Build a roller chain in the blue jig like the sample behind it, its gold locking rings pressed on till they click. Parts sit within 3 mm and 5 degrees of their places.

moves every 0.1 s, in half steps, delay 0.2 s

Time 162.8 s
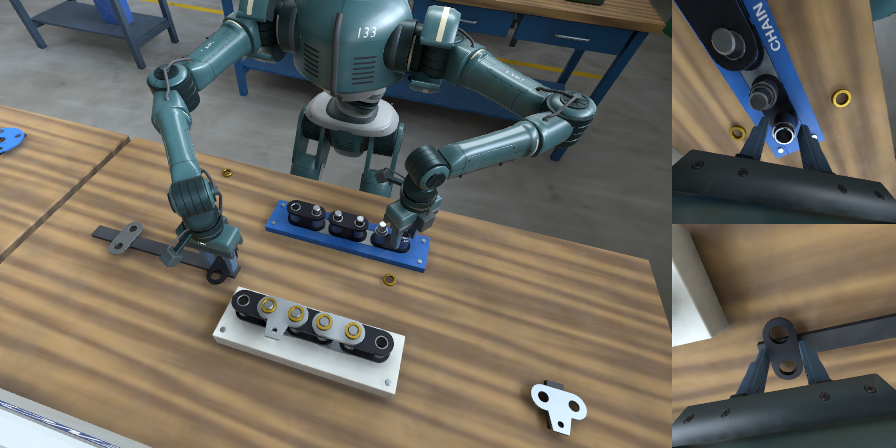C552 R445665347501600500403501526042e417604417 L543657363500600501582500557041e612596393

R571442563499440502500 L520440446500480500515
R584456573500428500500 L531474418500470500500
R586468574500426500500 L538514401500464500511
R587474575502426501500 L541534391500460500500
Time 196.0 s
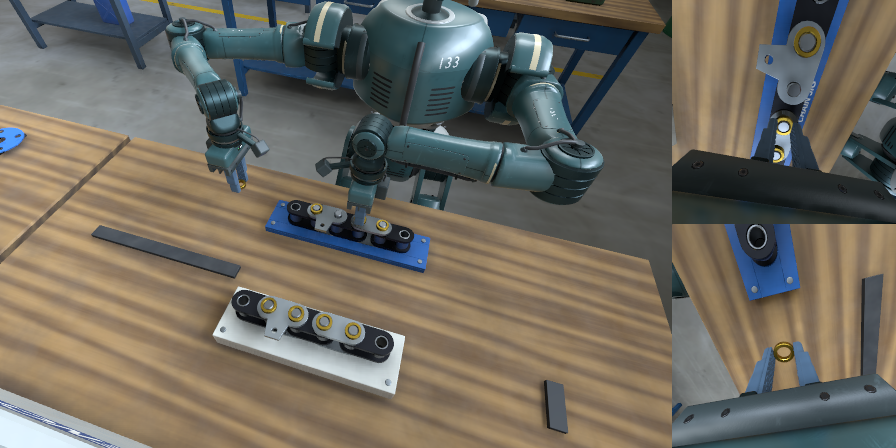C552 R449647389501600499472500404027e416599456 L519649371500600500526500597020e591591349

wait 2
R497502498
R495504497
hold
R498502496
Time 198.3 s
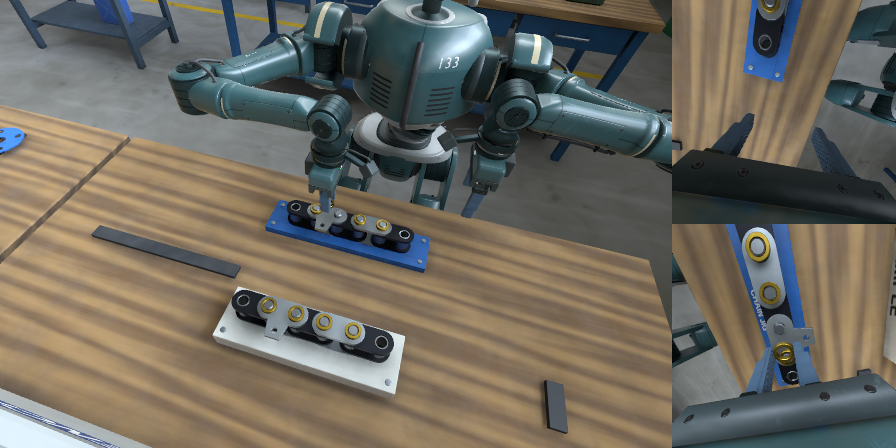C552 R504645374501600500472501404027e436597405 L573632371500600500525500597081e647586362

R507506497
hold
hold
hold
hold
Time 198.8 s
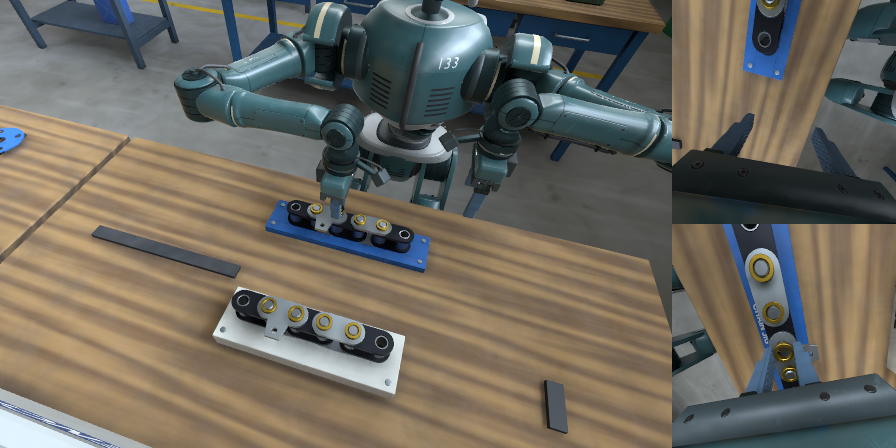C552 R507647373501600500472500404027e438598403 L573632371500600500525500597081e647586362

hold
R501500503
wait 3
R500504500
R500510500
R500514500
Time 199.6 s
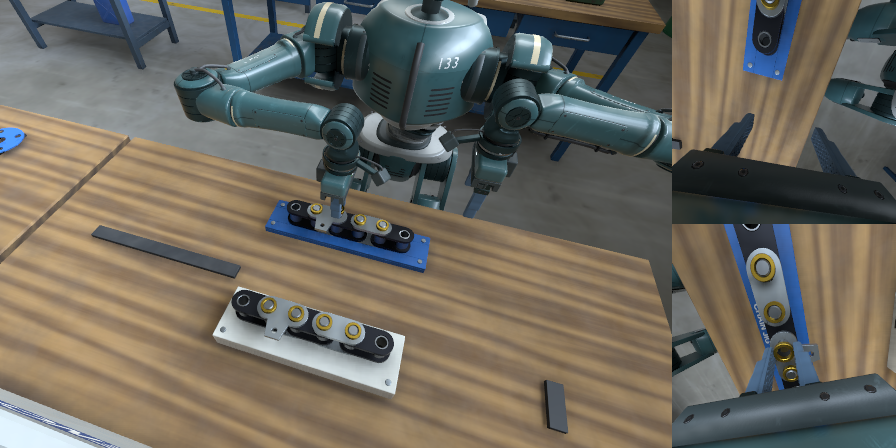C552 R507647373501600500472500404027e438598403 L573632371500600500525500597081e647586362

R500514500
R501512498
R501510498500500500510
R502506501500500500508
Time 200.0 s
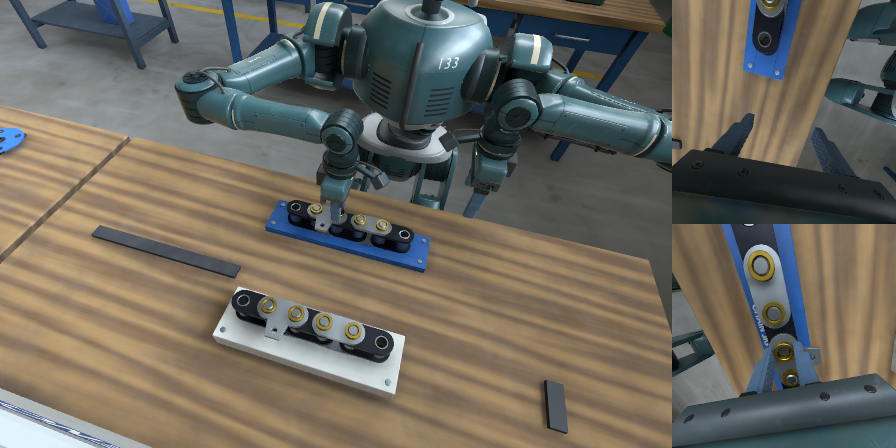C552 R507650373501600500472500404027e438600403 L573632371500600500525500597081e647586362

hold
hold
hold
R498490499
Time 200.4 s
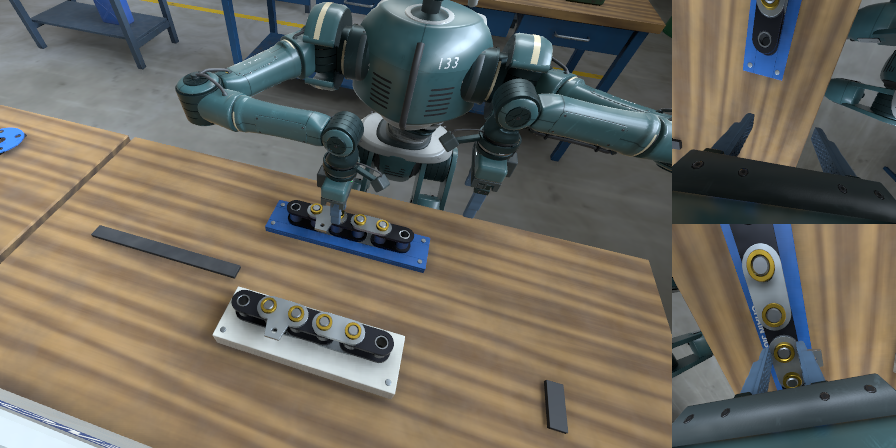C552 R507651373501600500472500404035e438600403 L573632371500600500525500597081e647586362

R498482499500500500484
R500486500
hold
hold
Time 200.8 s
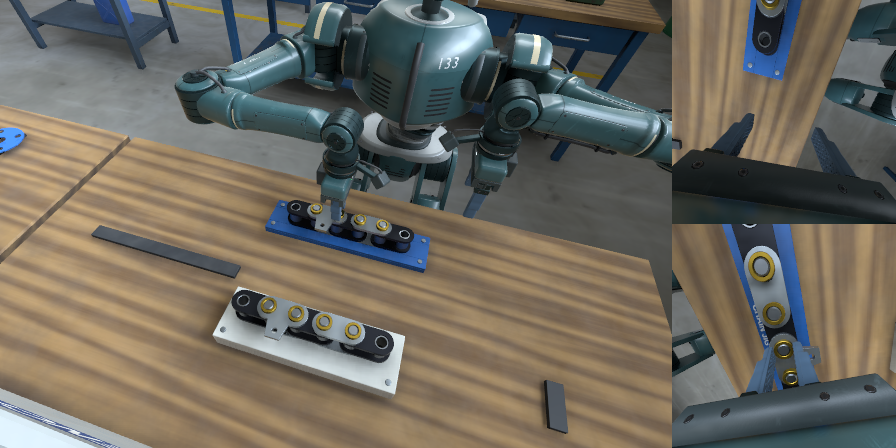C552 R507648373501600500472500404019e438599403 L573632371500600500525500597081e647586362

R500502500
R500508500
R500512500
R500516500
R500520500
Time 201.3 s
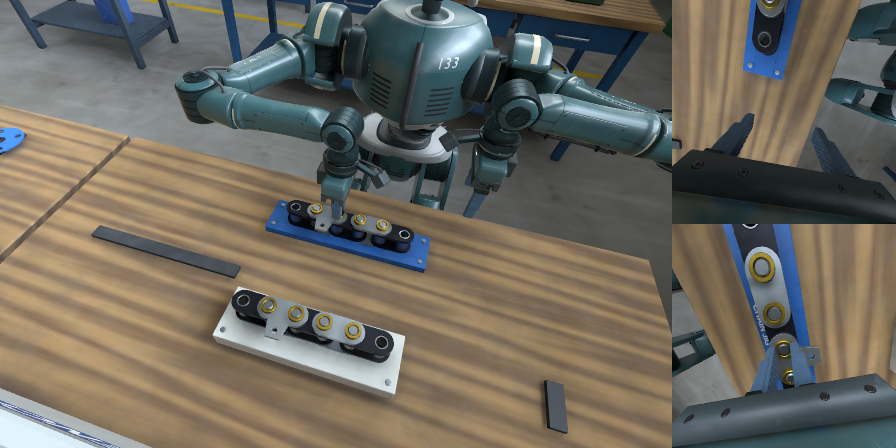C552 R507649373501600500472500404019e438599403 L573632371500600500525500597081e647586362

R500526500
R500530500
R500530500
hold
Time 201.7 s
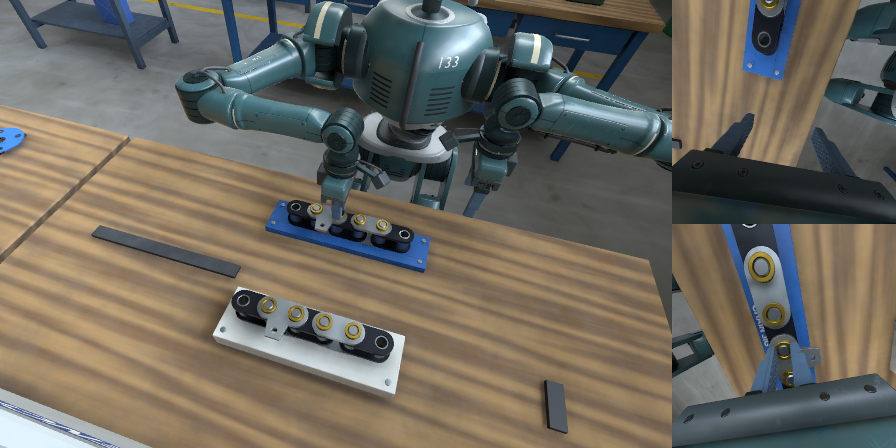C552 R507650373501600499472500404019e438600403 L573632371500600500525500597081e647586362

hold
R496502502
R487476506502500501513
R455448519
R421436537498500499528
R398450548
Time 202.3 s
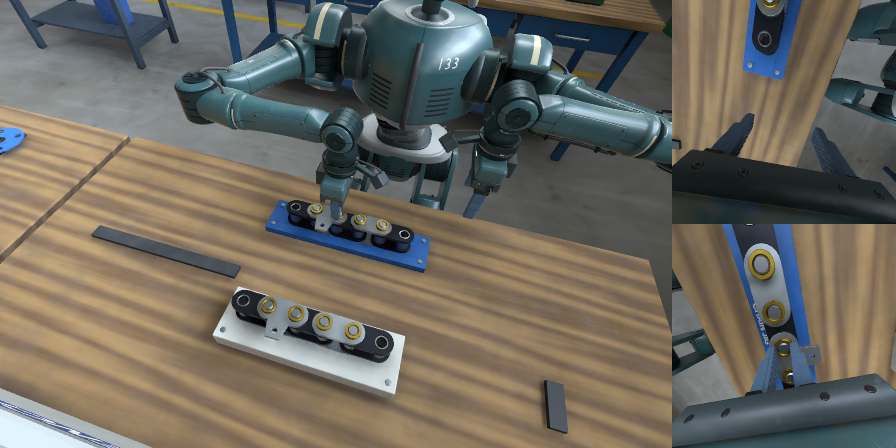C552 R505646374501600500472501404024e435597406 L573632370500600500525500597081e647586362

R385470552502500501525
R383478553
R385480552502500501520
R389482550
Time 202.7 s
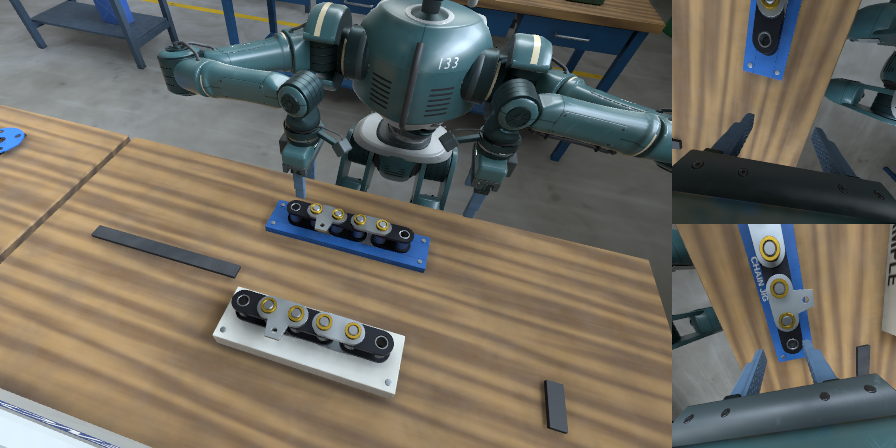C552 R482637384501600500472500404060e420595431 L573632371500600500525500597081e647586362

R401484546500500500509
R429488533
R455492521
R480496509
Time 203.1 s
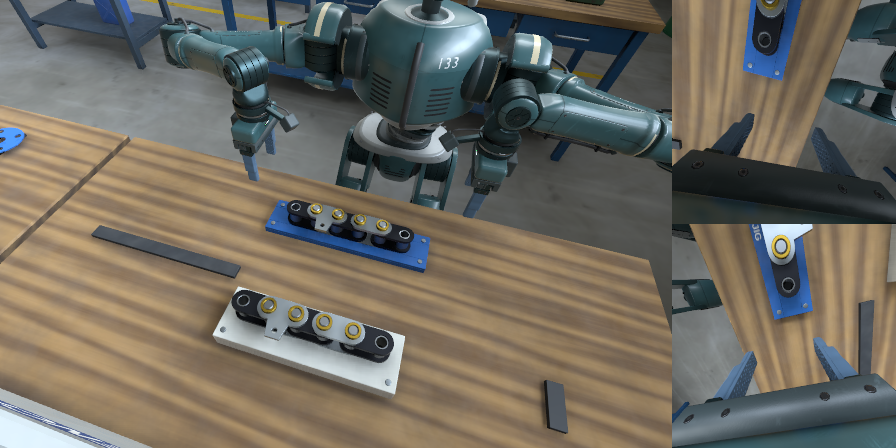C552 R460633394501600499471500404080e416595455 L573632371500600500525500597081e647586362

hold
hold
hold
hold
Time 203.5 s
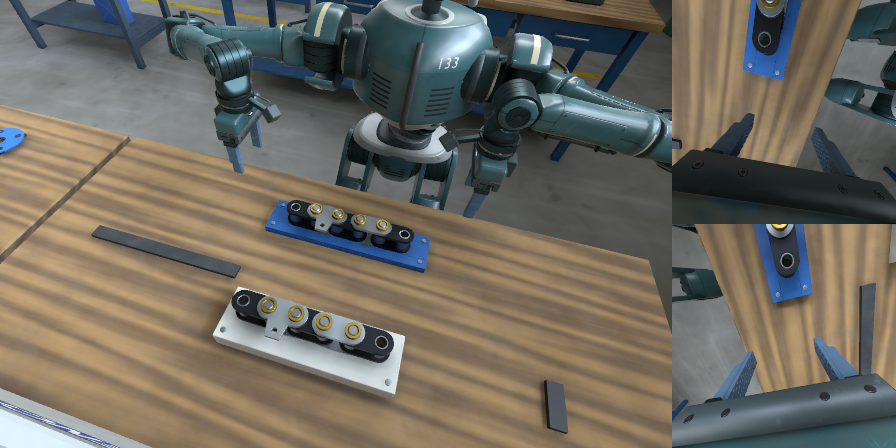C552 R456632396501600500472500404080e416595457 L573632371500600500525500597081e647586362

hold
hold
hold
hold
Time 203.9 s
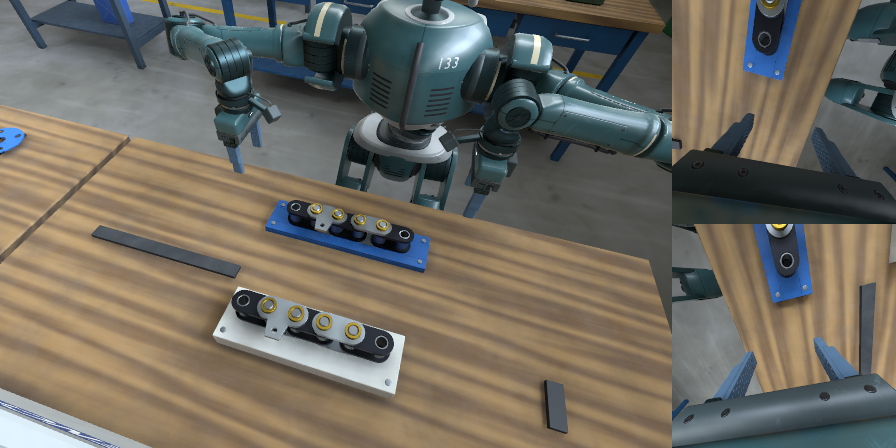C552 R456632396501600500472500404080e416595457 L573632371500600500525500597081e647586362

hold
hold
hold
hold
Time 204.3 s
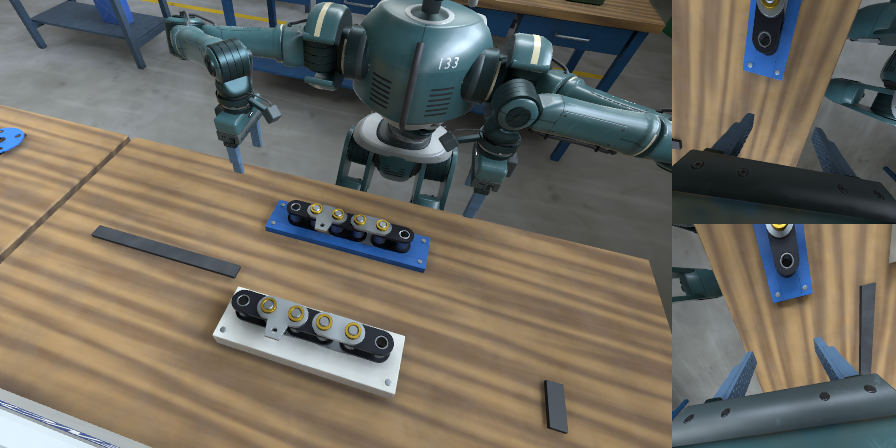C552 R456632396501600500472500404080e416595457 L573632371500600500525500597081e647586362

done
